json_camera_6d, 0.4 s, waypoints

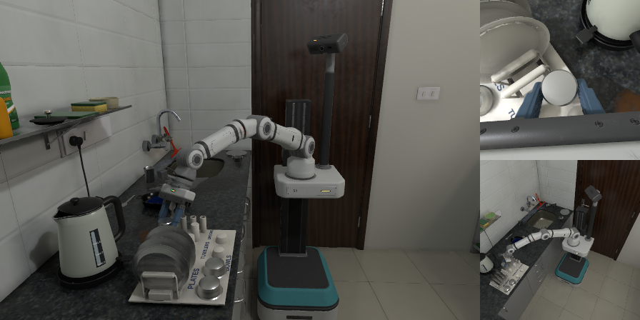R -232 204 948, -30 94 -19, -83 -15 54, 47. Base. Camera 1419, -2 -96 -29
{"arm": {"position": [-0.232, 0.204, 0.948], "rotation": [-0.475, -0.320, -0.820, -0.829, -0.151, 0.539], "gripper": 0.047}, "base": [0.000, 0.000, 0.000]}

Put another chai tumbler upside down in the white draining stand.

{"arm": {"position": [-0.231, 0.236, 0.958], "rotation": [-0.474, -0.321, -0.820, -0.829, -0.151, 0.539], "gripper": 0.043}, "base": [0.000, 0.000, 0.000]}
